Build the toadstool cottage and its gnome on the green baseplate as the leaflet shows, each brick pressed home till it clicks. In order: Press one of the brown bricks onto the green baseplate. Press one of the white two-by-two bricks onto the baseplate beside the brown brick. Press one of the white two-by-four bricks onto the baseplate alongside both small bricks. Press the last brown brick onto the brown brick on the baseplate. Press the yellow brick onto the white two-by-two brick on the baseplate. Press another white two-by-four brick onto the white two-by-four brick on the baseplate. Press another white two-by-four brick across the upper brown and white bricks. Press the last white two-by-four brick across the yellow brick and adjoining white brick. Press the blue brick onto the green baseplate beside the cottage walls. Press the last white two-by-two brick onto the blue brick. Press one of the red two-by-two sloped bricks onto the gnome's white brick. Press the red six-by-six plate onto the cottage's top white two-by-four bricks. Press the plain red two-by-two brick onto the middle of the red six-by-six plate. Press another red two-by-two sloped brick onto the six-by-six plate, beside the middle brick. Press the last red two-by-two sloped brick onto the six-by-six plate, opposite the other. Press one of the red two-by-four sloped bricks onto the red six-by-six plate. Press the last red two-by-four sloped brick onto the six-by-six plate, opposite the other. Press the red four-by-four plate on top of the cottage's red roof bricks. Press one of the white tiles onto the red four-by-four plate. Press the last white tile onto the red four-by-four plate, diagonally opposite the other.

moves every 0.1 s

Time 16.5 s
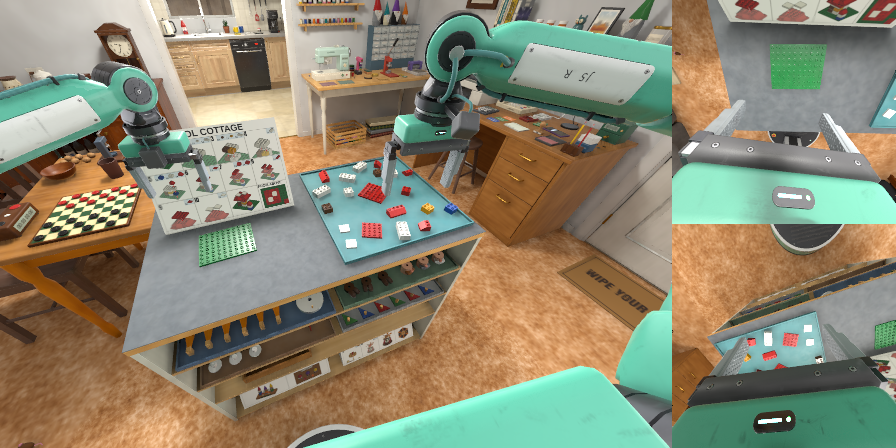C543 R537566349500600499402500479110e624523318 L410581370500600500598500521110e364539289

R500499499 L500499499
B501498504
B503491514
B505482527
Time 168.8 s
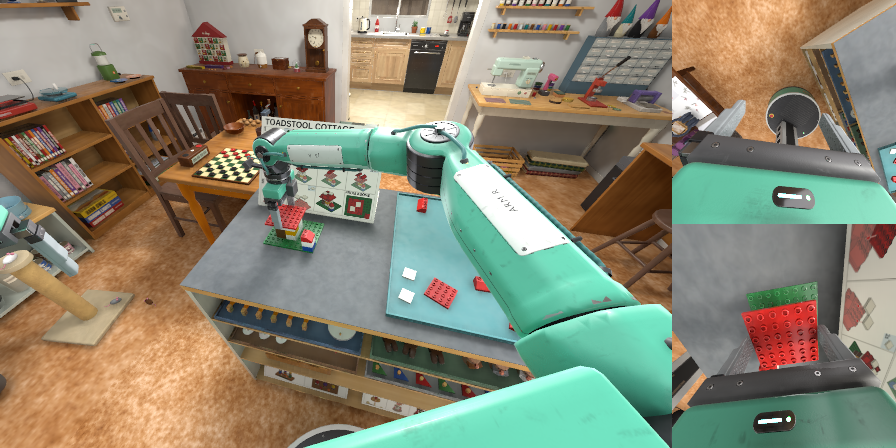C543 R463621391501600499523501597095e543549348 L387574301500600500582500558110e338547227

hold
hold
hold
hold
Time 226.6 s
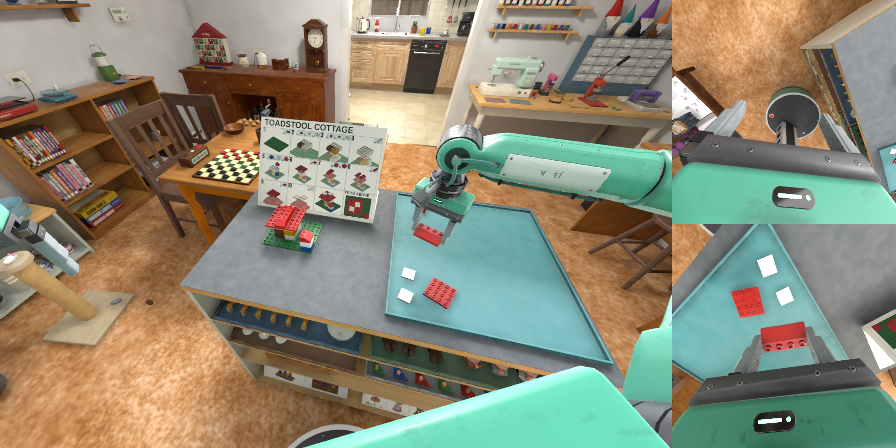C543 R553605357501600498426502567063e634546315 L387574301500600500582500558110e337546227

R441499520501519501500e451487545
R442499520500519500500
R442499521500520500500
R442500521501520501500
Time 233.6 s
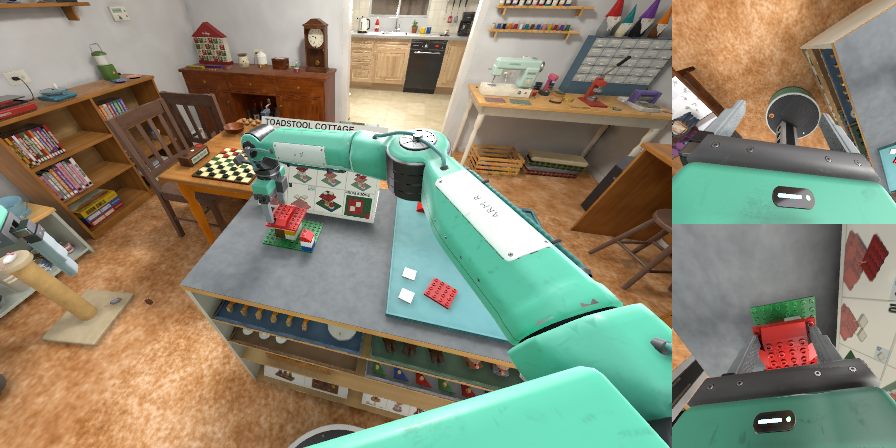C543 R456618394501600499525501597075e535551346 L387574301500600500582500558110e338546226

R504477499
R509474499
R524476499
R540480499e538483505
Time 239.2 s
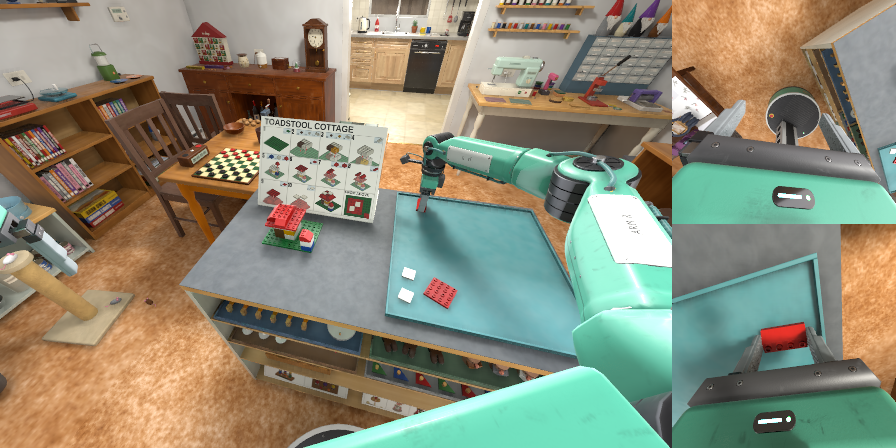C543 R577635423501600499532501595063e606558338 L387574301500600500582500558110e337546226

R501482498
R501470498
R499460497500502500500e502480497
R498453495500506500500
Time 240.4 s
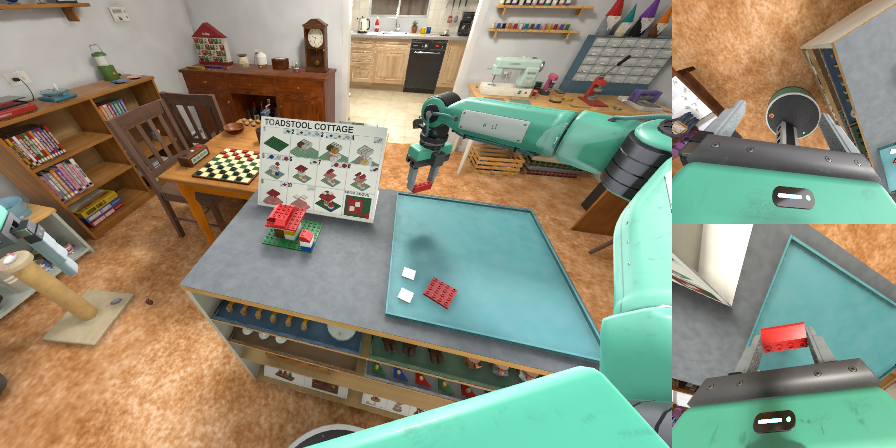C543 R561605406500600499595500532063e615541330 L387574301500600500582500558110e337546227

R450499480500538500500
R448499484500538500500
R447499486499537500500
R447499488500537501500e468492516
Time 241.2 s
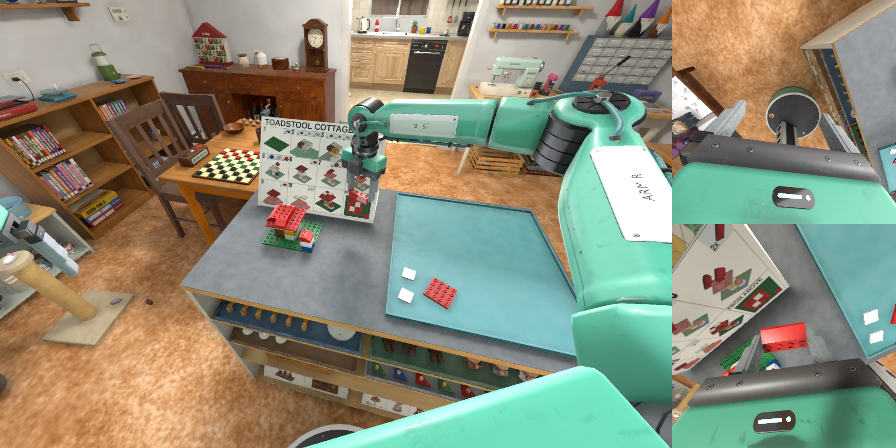C543 R515605396501600499570499429063e592536342 L387574301500600500582500558110e337546226

R447499490500537501500
R446500490500538501500
R448501490500538500500e453495508
R449502490500537500500e453495505
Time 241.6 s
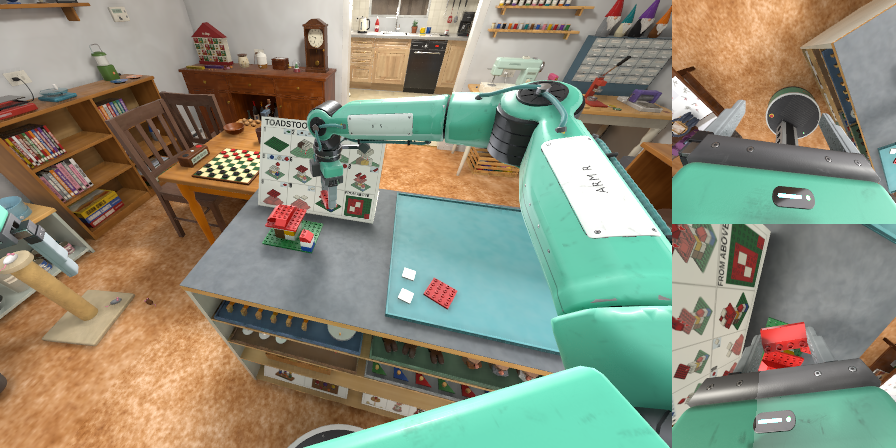C543 R492606392501600499522498402063e574534346 L387574301500600500582500558110e337546226

R452504491501535500500
R458506492500532500500
R467509494500526501500
R476513495500517501500
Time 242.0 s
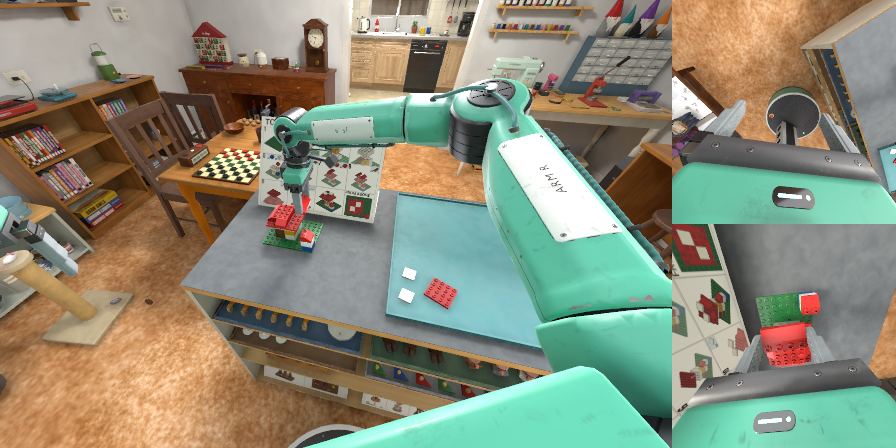C543 R475609390501600499480499402063e557533347 L387574301500600500582500558110e338546226

R486516497500509500500
R494518498
R499516499
R501511499501500501500
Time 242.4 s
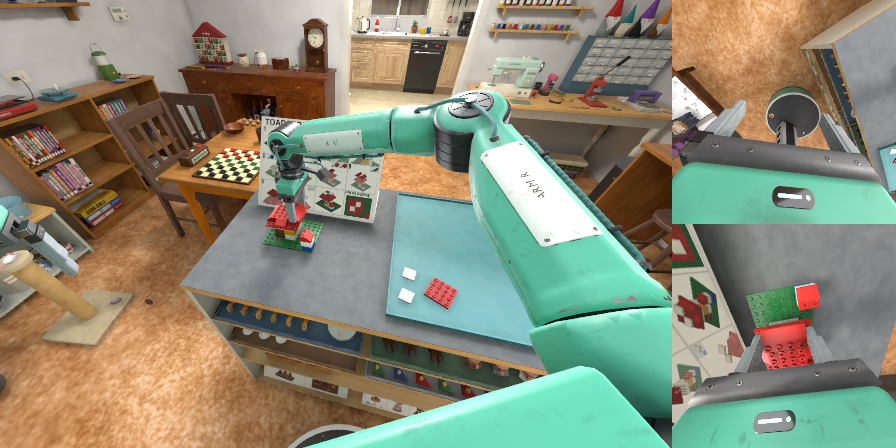C543 R472616389501600499475499403063e552537348 L387574301500600500582500558110e338546226

R501505499
R502501499
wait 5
R502499499
hold
hold
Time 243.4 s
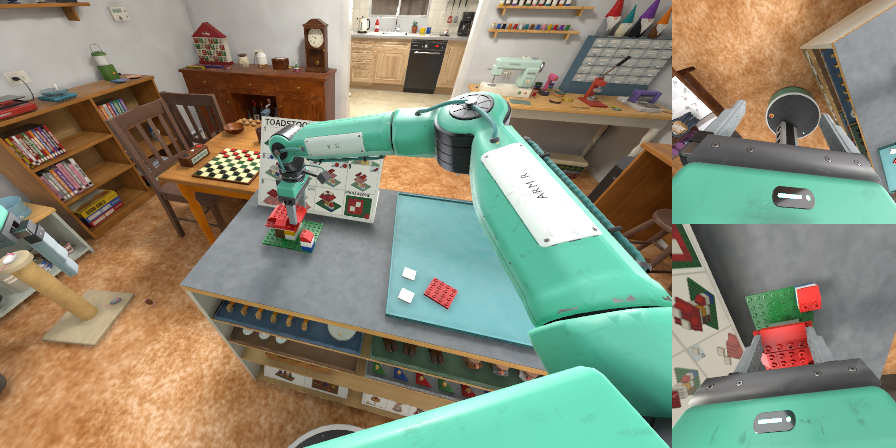C543 R473617389500600499475499403063e553538348 L387574301500600500582500558110e338546226

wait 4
R499500500
R496500501500499499500
R496500501
R498500501
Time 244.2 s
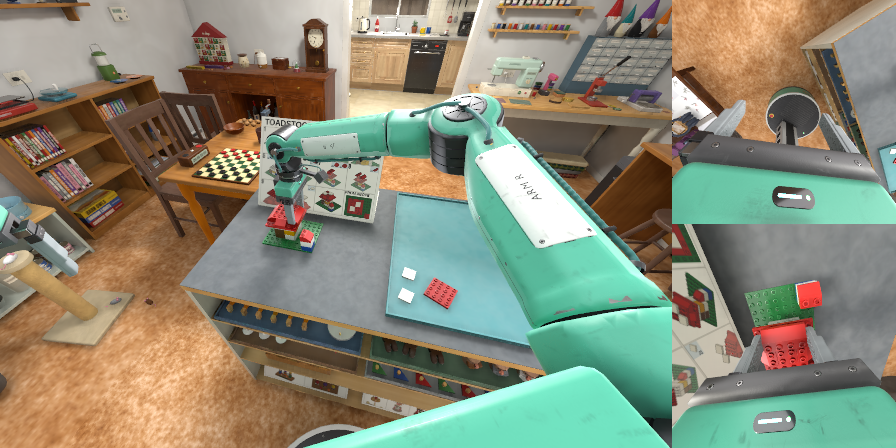C543 R471618390501600499476500403063e550539348 L387574301500600500582500558110e338546226

R500501500
R501502499
R501501498
R501500498
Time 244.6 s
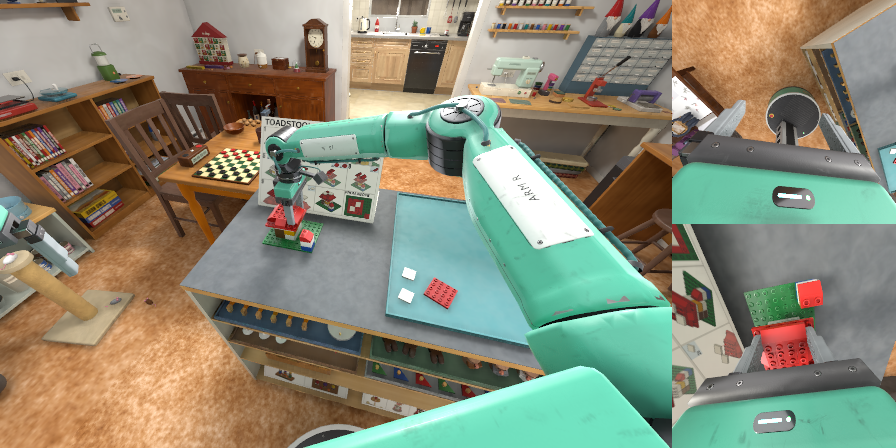C543 R471619390501600499476500403063e550539348 L387574301500600500582500558110e337546226

R501500499
R501500501
R502500502
R502500502
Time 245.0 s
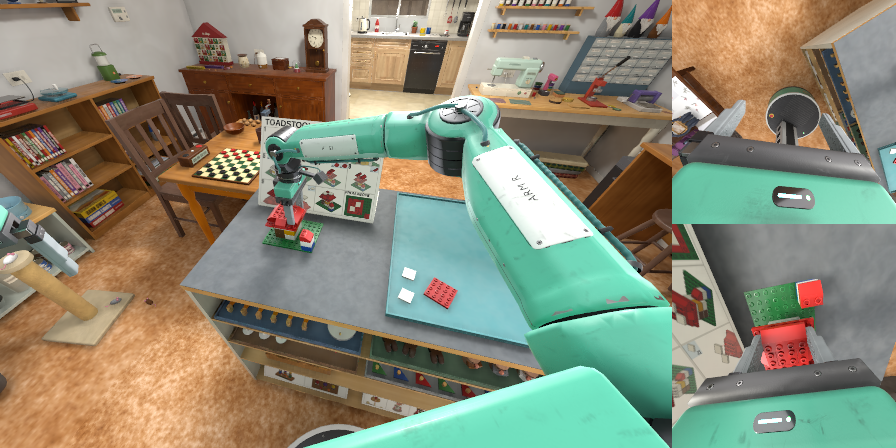C543 R471619390501600499476500403063e550539348 L387574301500600500582500558110e338546227

R502500499
R501500496
R501503496
R501507498
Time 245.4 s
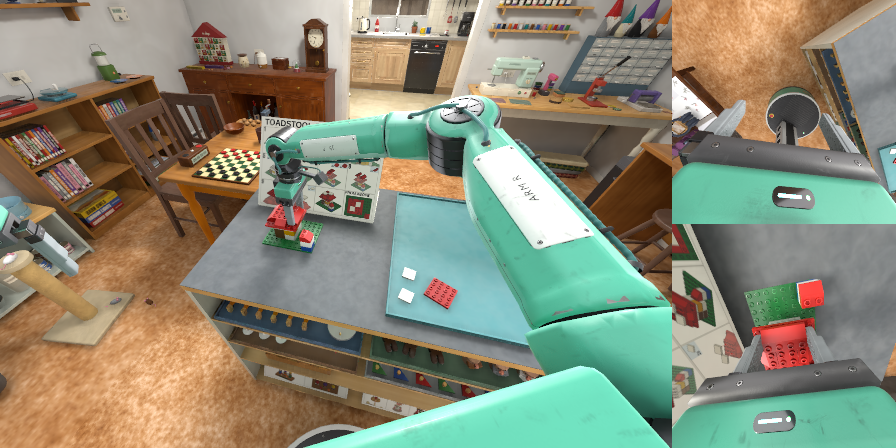C543 R471619390501600500475500403063e550539348 L387574301500600500582500558110e338546227

R502511499500500499500
R502514499
R502515499499500500500
R502513499499500501500
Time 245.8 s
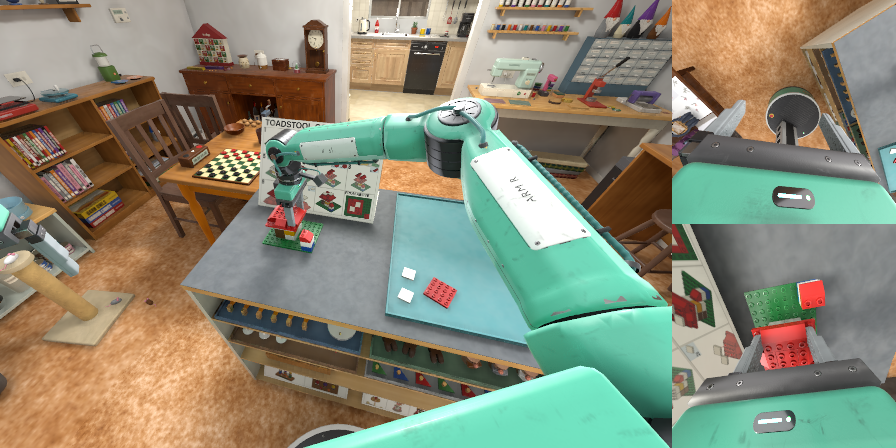C543 R471620391501600500475501403063e549540349 L387574301500600500582500558110e337546227

hold
hold
R502509499
R502506499
R502503499
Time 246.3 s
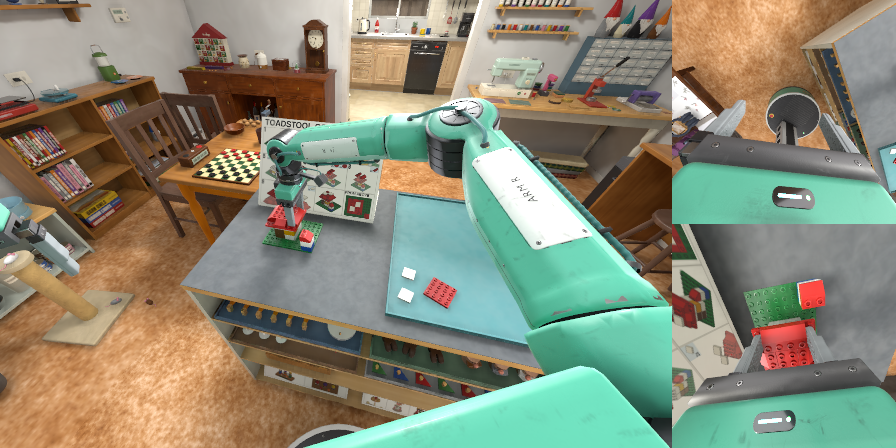C543 R471620391501600500475500403063e550540349 L387574302500600500582500558110e337546227

R502500499
R502499499
R502499499500500500512
hold
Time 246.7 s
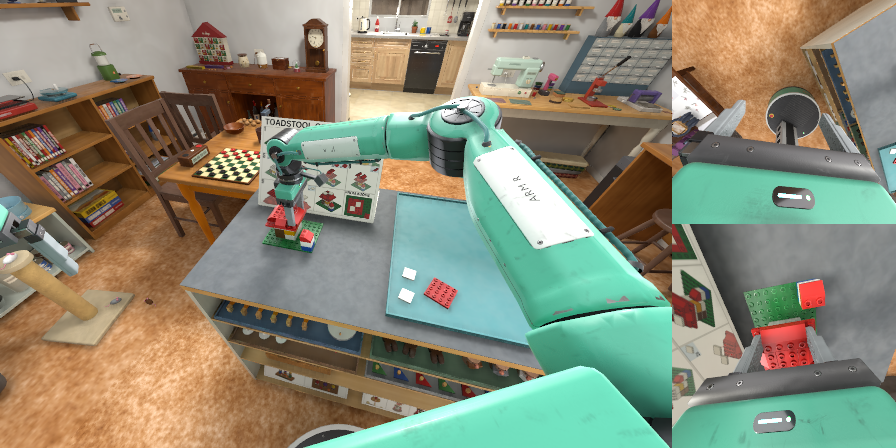C543 R471620390501600500476500403068e551540348 L387574301500600500582500558110e338546227

R501499499
hold
R501498499
R501492499
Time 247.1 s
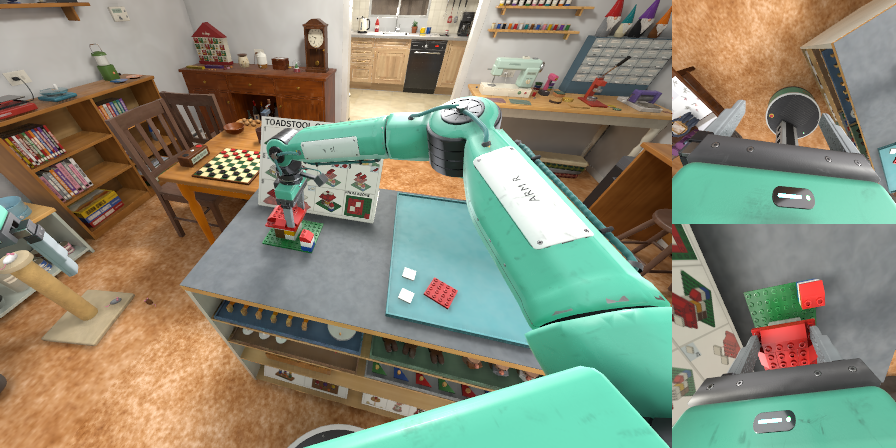C543 R471620390501600500475500403075e550540348 L387574301500600500582500558110e338546226

R502485499
R504478497
R509475495500499500500
R521480488500498500500
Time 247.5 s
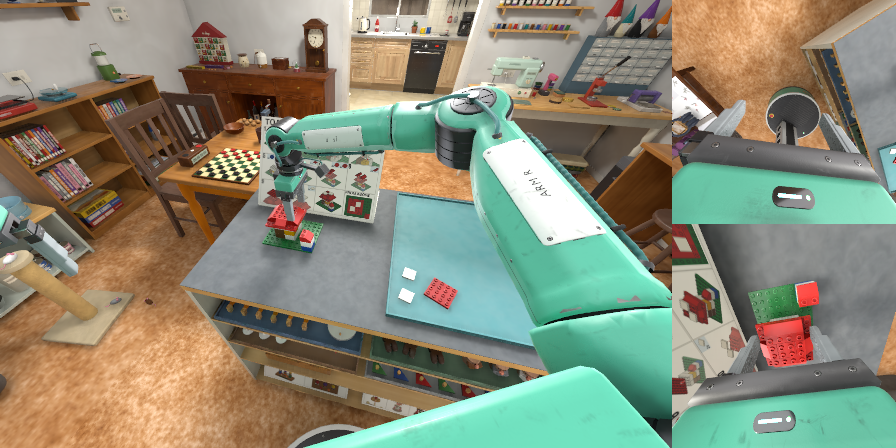C543 R472612389501600500476500403075e553535347 L387574301500600500582500558110e338546226

R534488481500496500500
R547496474500492500500
R553502471499487500500
R556507469499484500500
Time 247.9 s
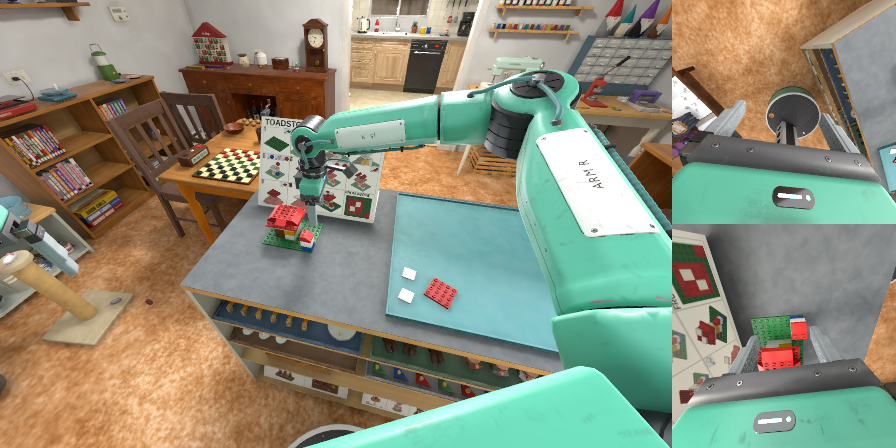C543 R490609379501600500487500401075e573530345 L387574301500600500582500558110e337546227

R556509469499482500503e554499488
R556511468499482499500
R556512468499481499500
R556512468500481500500
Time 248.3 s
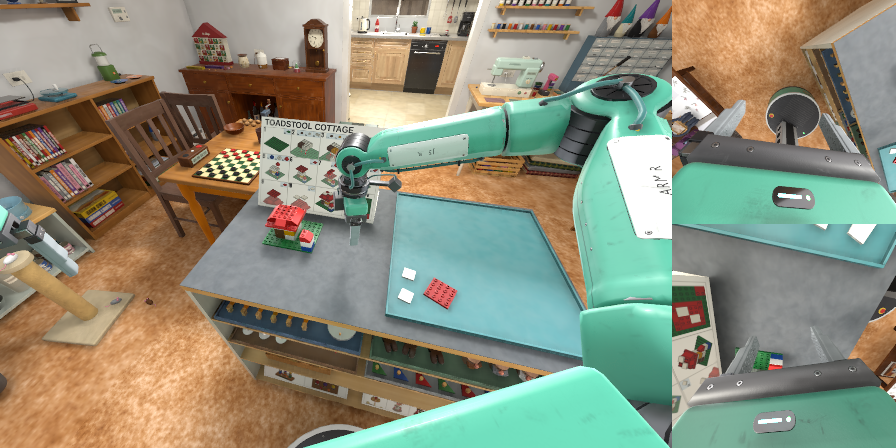C543 R513614366501600500514500401078e597531339 L387574301500600500582500558110e337546226

R556512468500481500500
R556512469499482499500
R556512469499482499500e549511468
R555511470499481500500e548511463
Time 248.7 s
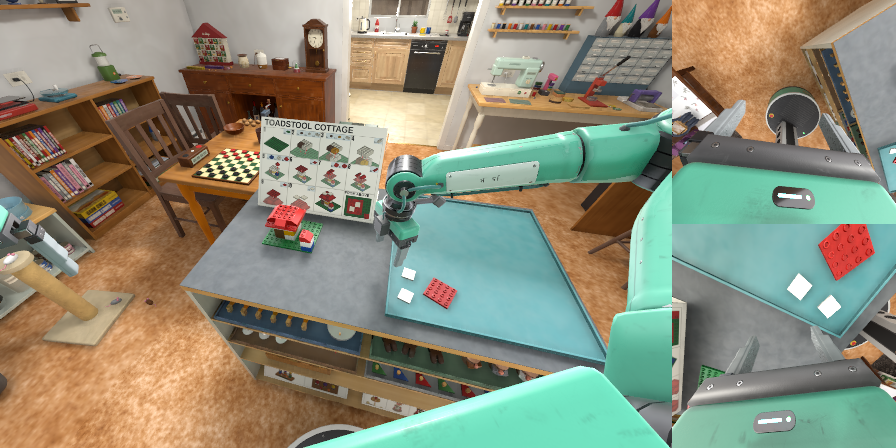C543 R536619352501600500540499409078e620535326 L387574301500600500582500558110e337546226

R554511469499481500500e549516458
R550510472500482499500e544521458
R544509475500482499500e538527459
R535507480499483499500e529523465
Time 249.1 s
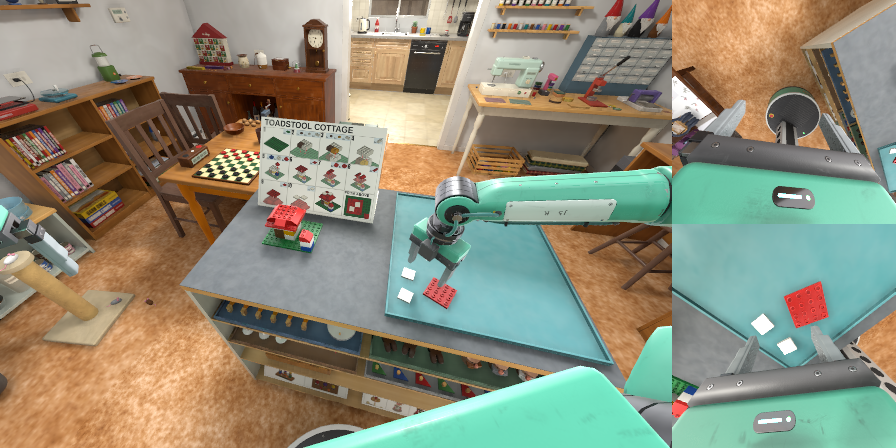C543 R557623341500600499564499423078e640544307 L387574301500600500582500558110e337546227

R528506484499486499500
R518504490500490500500
R511502493500494500500
hold
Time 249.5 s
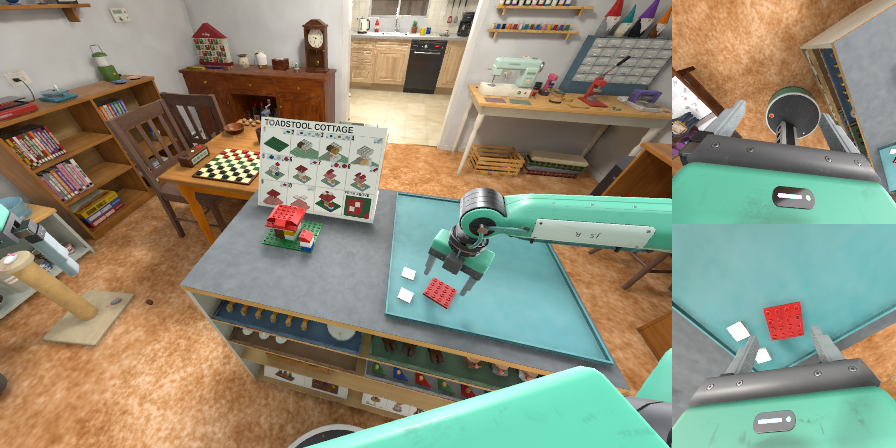C543 R565625336500600499576499435078e647550297 L387574301500600500582500558110e337546227

hold
hold
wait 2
R500500499
R500500499500499500500
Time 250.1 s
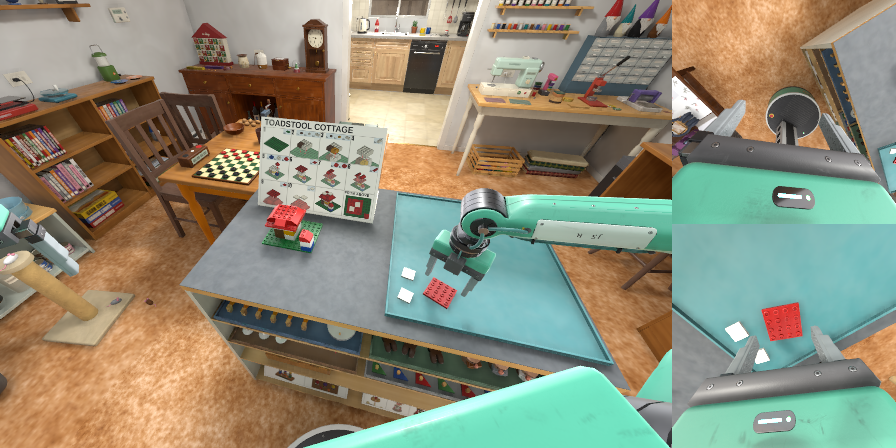C543 R566625336501600499576499435078e647550297 L387574301500600500582500558110e337546227

hold
R500499499500500500500
hold
R500500499
R500506500
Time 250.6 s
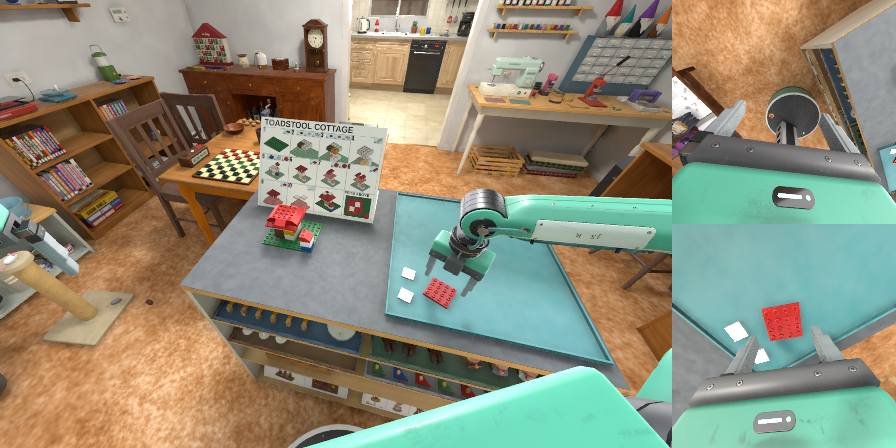C543 R565626336501600498576499435078e647550297 L387574301500600500582500558110e337546227

R501514501
R501521501
R500525500
R500520499
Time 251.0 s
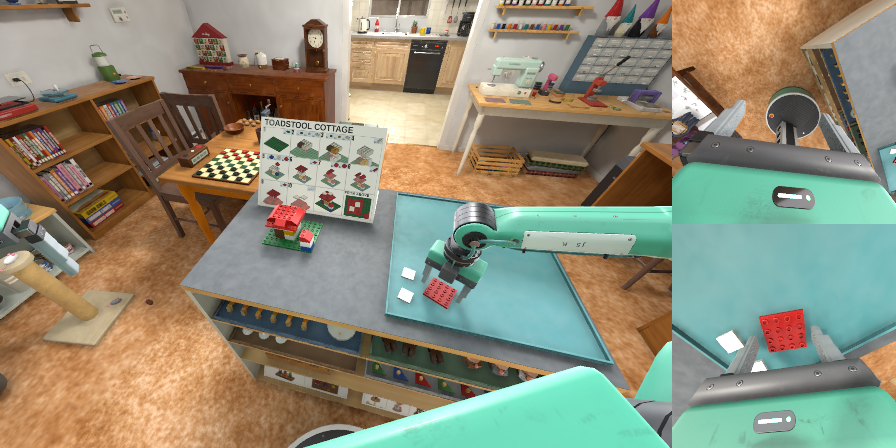C543 R565635336501600498576498435078e645551299 L387574301500600500582500558110e337546227

R500512499e499507503
hold
hold
hold
hold
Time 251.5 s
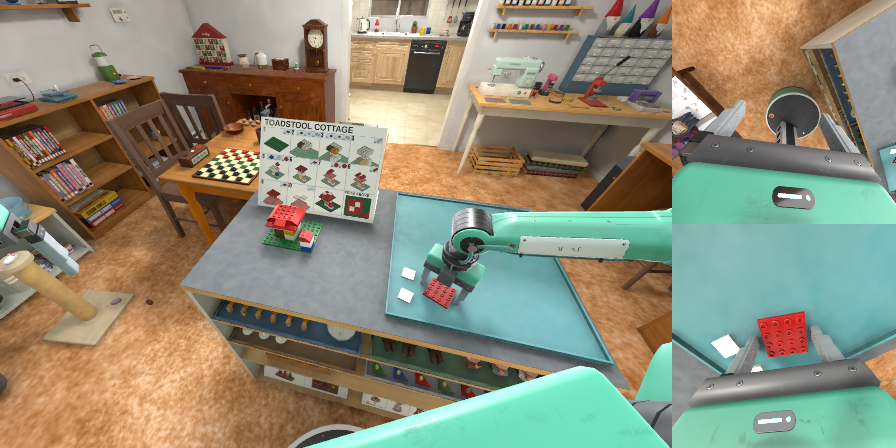C543 R566637336501600498576498435078e645553300 L387574301500600500582500558110e337546227

hold
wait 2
R500500499500500500460
R500500499500500500460
R500500500500500500460
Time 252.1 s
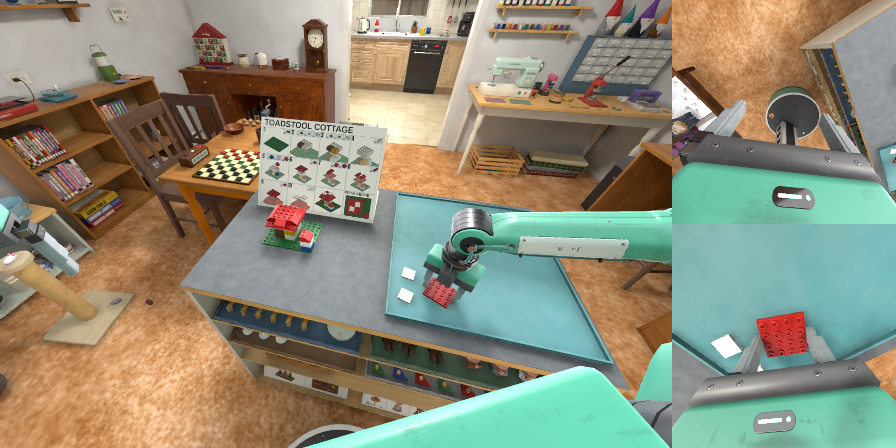C543 R566637336501600498576498435063e645553300 L387574301500600500582500558110e337546227

R501499500501500500490
R501495499500500500490
R500488498500500500490
R499476499
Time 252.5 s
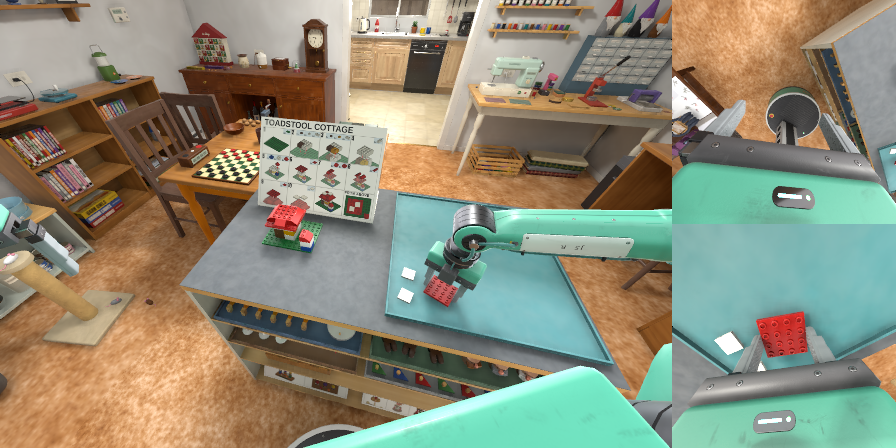C543 R566634336501600499576499435063e646553299 L387574301500600500582500558110e337546227

R498462500
R493454503500499500500
R486455506
R476461512500498500500e482478525
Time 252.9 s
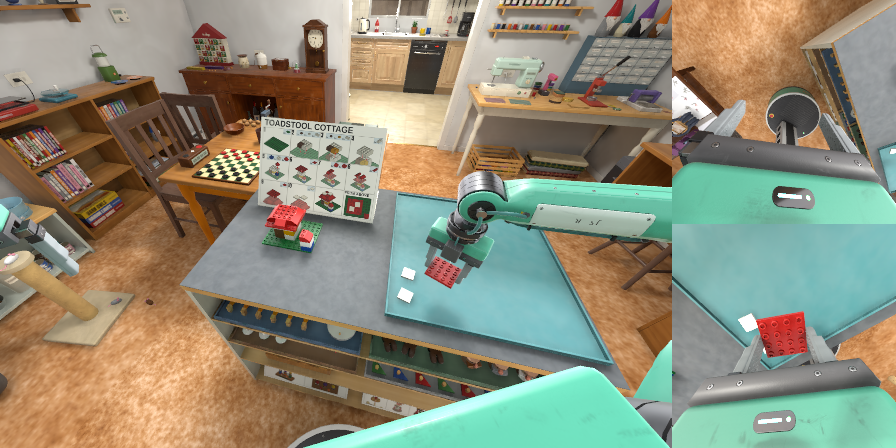C543 R561616339500600499577499436063e645549300 L386574301500600500582500558110e337546227

R466468517500496500500
R457476522500494500500
R448483526500494500500
R444490528500494500500
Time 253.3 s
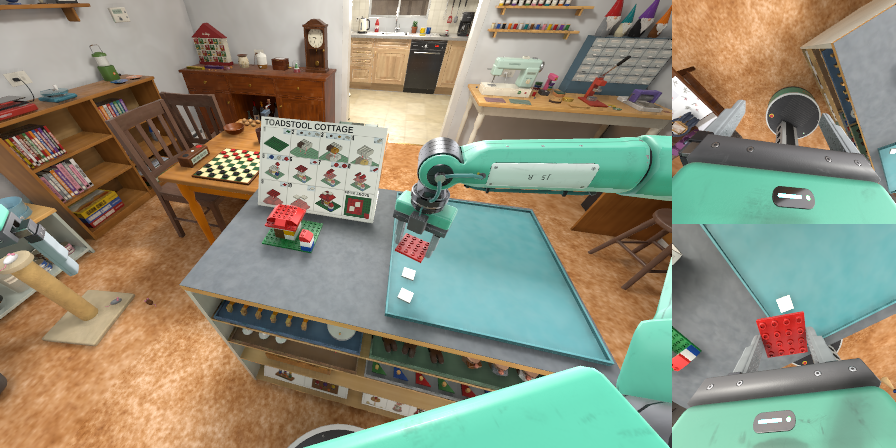C543 R542606349501600499582498442063e631539317 L387574301500600500582500558110e337546227

R442495529500493501500
R442499529501493501500e444490540
R443500529501494501500e443492535
R443499530501493501500
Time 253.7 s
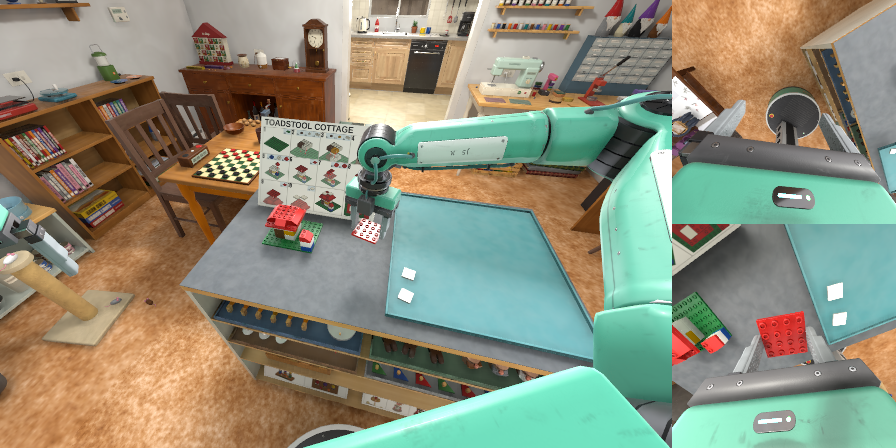C543 R517606362501600499587498451063e607534335 L387574301500600500582500558110e337546227

R443499530501493501500
R443500530501493501500
R443499531501494501500
R444500530501494500500
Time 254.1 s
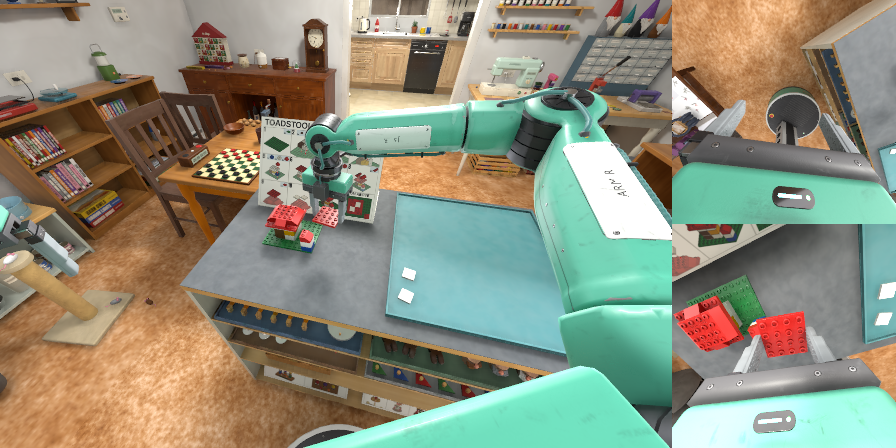C543 R492606376501600499591499460063e582535345 L387574301500600500582500558110e337546226

R444501530501493500500
R446504529501493501500
R452507527501494501500
R462510522502494501500
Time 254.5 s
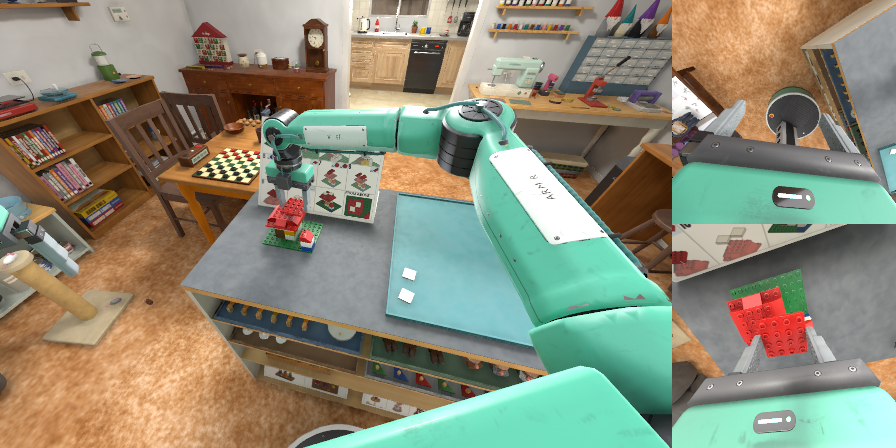C543 R469609387501600498595498469063e555540348 L387574301500600500582500558110e338546226

R473513517502494500500
R484513511501496500500
R494512505501497501500
R500507502
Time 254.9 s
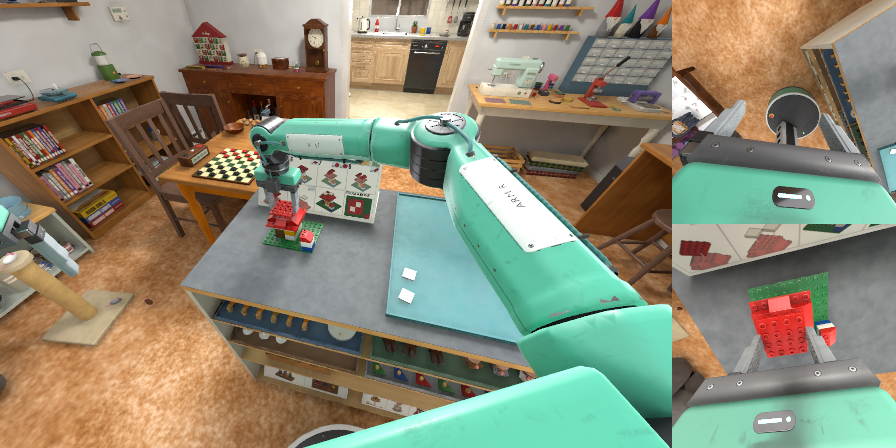C543 R463614391501600500597499475063e544545348 L387574301500600500582500558110e338546226

R503503501
R502500500500500500500
hold
hold
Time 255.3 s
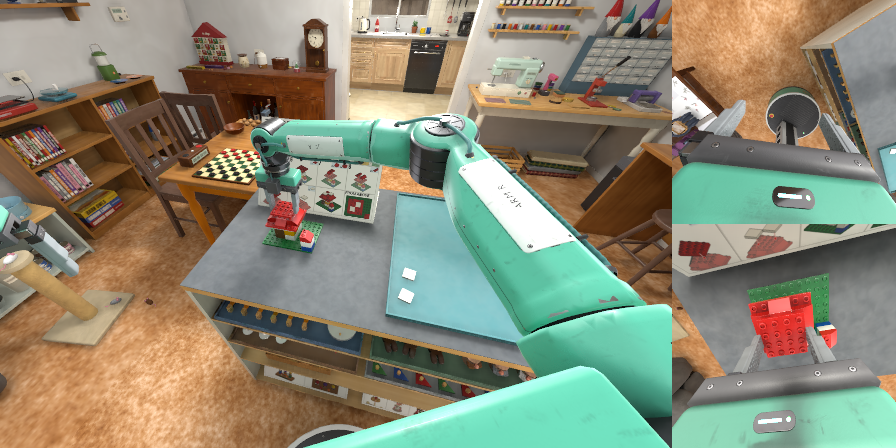C543 R463614392501600500597499475063e544546348 L387574301500600500582500558110e338546226

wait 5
R502499499
hold
hold
hold
R502500499
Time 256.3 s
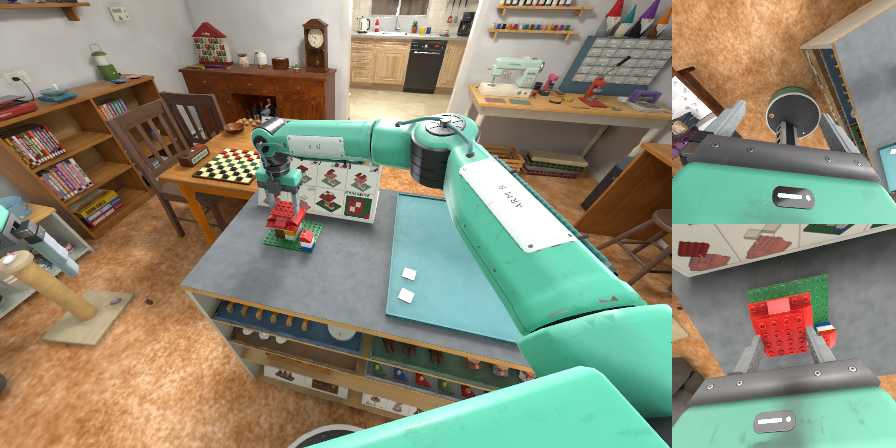C543 R463615392501600500597499475063e544546348 L387574301500600500582500558110e338546226

R502502499500499500500
R502503499
R501502499
R501501498
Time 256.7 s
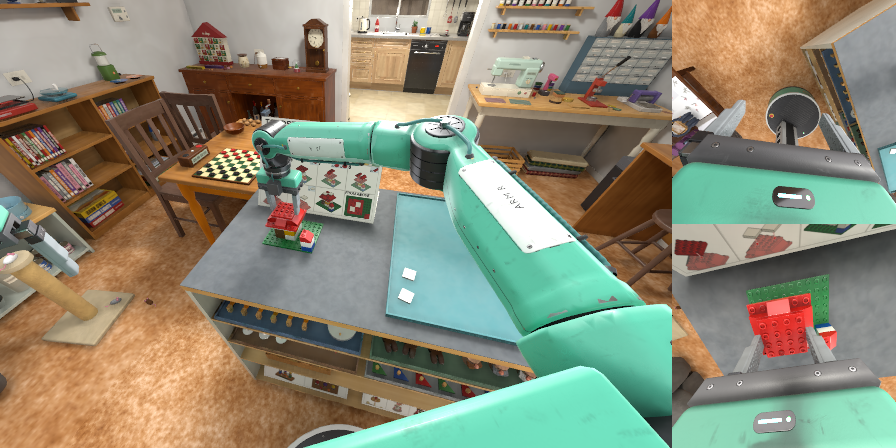C543 R463616392501600500597499476063e544546348 L387574301500600500582500558110e338546226

R501500497
R500500498
R499500501
R501500502
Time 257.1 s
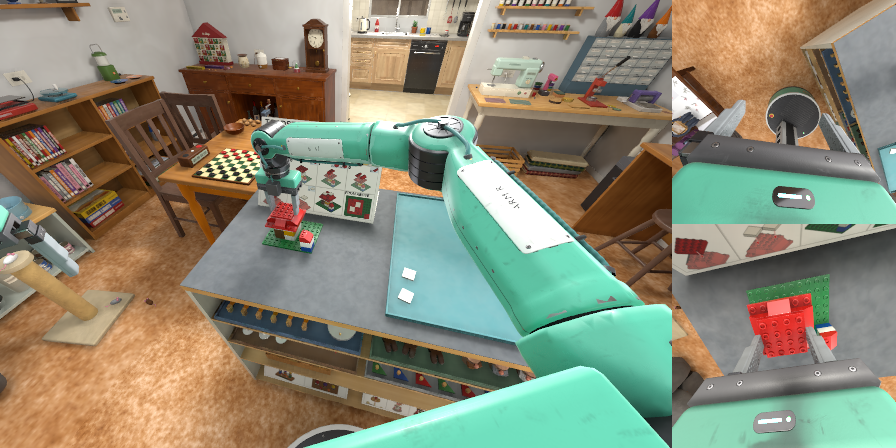C543 R462616392501600500597499476063e544546348 L387574301500600500582500558110e337546227

R504500502
R505500499
R504501496
R502504497
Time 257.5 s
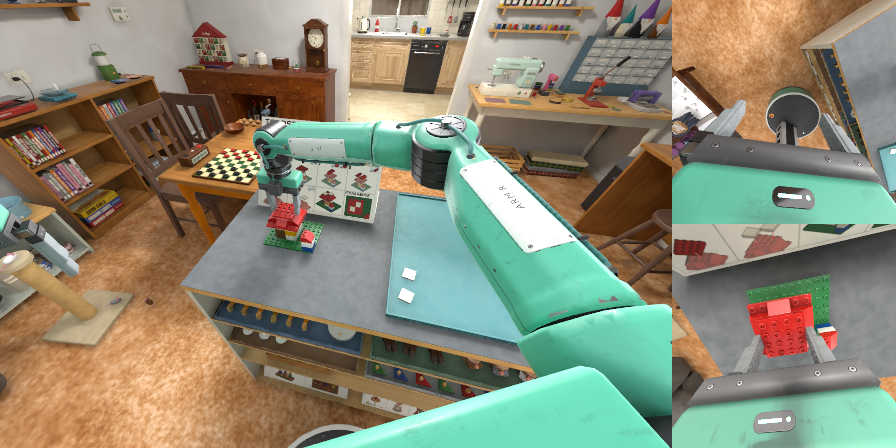C543 R463616391501600500597499476063e545546348 L387574301500600500582500558110e338546227

R500506499
R500507500
hold
hold
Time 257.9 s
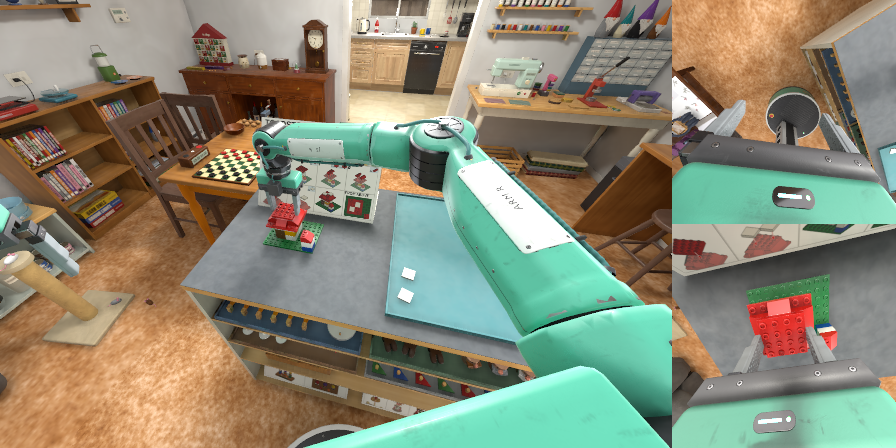C543 R463616392501600500597499476063e544547349 L387574301500600500582500558110e337546227

R501503499
R502500499
R502499499
R501499499500500500510
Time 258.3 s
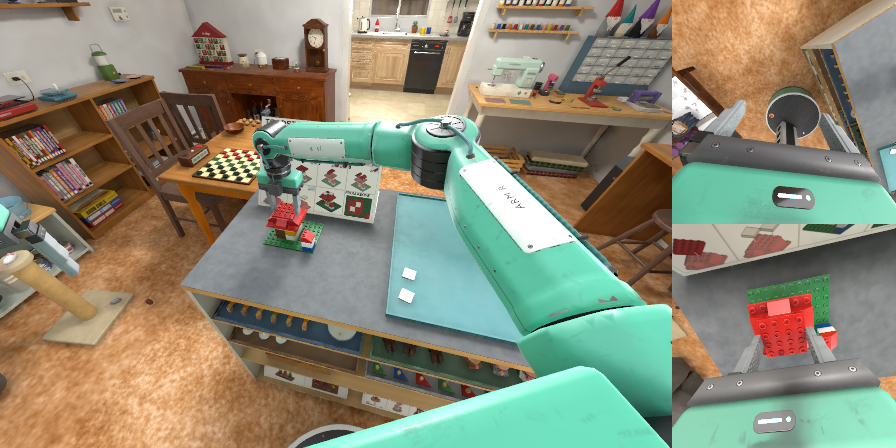C543 R464616391501600500597499476063e545546348 L387574301500600500582500558110e338546227

R501499499500500500509
hold
hold
R502497499
R502491499
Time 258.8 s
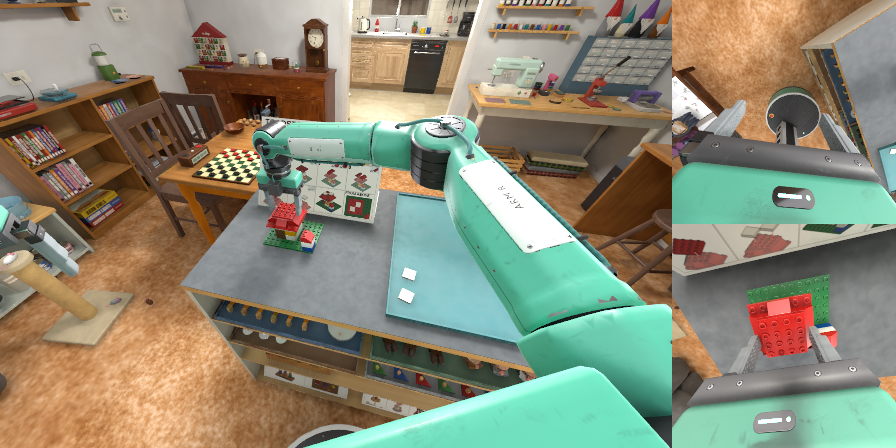C543 R464616391501600500597499476072e545546348 L387574301500600500582500558110e338546226

R501486499
R500489500
R499496500
hold
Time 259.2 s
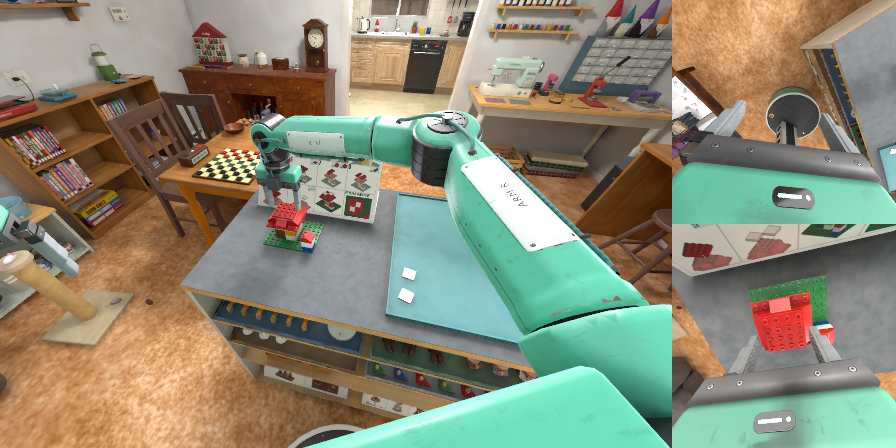C543 R463612392501600500597499476072e544545348 L387574301500600500582500558110e338546226

hold
R502499499501500500466
R502499499
hold
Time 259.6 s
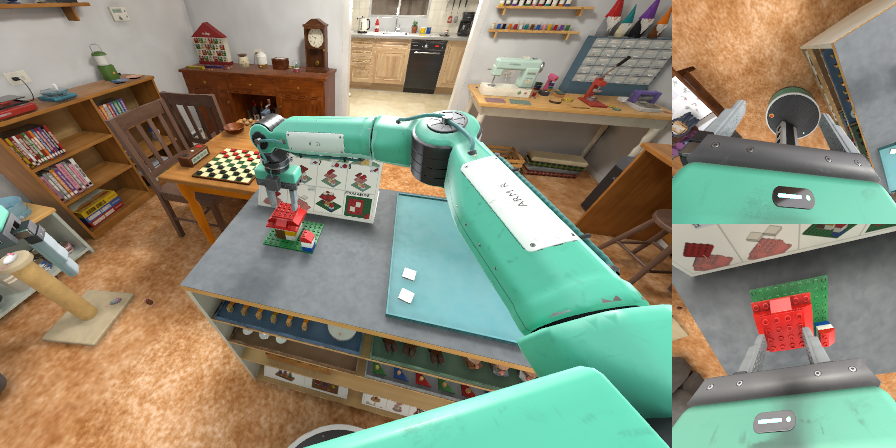C543 R463612392501600500597499476043e544544348 L387574301500600500582500558110e338546226

hold
hold
R501502499
R501505499
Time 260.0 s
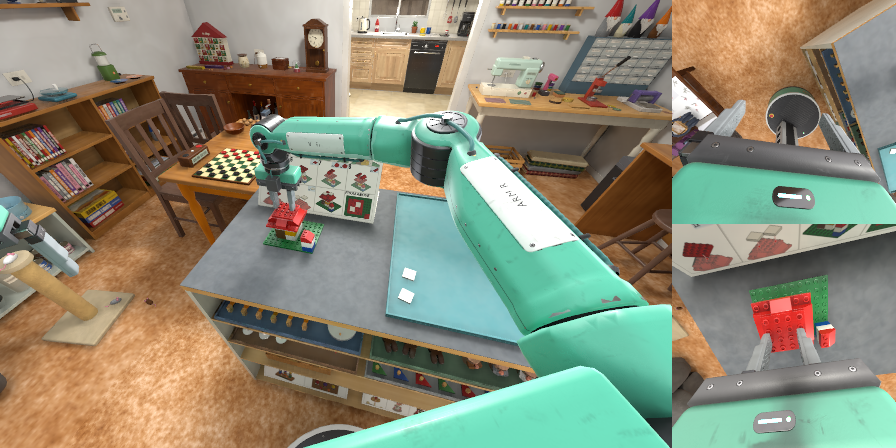C543 R463613392501600500597499476038e544545348 L387574301500600500582500558110e338546226

R501508499
R501510499
R502514500
R502519500
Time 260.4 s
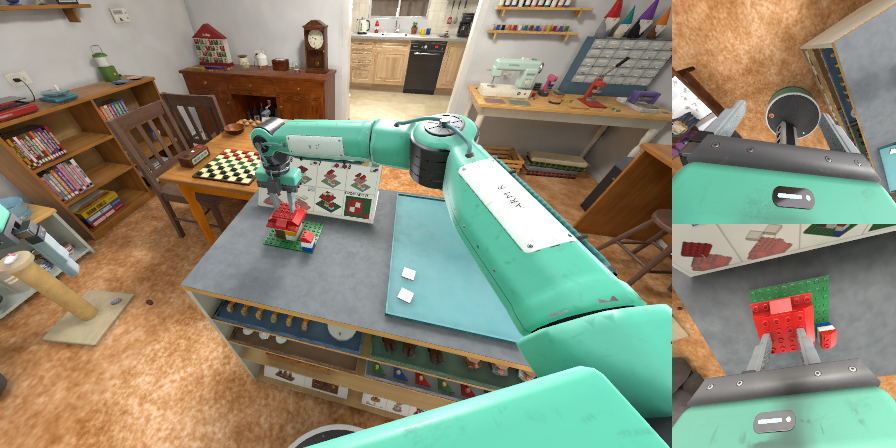C543 R463614393501600501597499476038e544546349 L387574301500600500582500558110e337546228

R501524500
R501527500499500500500
R501526500
hold
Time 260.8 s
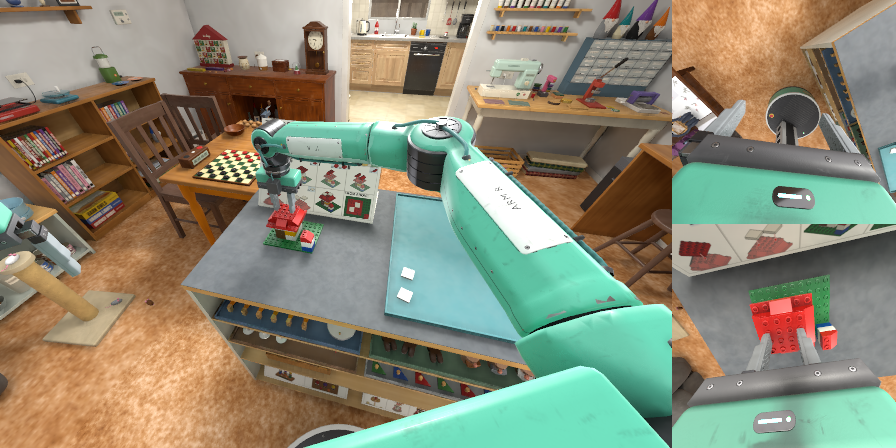C543 R462615394501600500597499476038e542547350 L387574302500600500582500558110e337546229

hold
R502519499e500506501
R502513499e501500500
R502506499e501499500
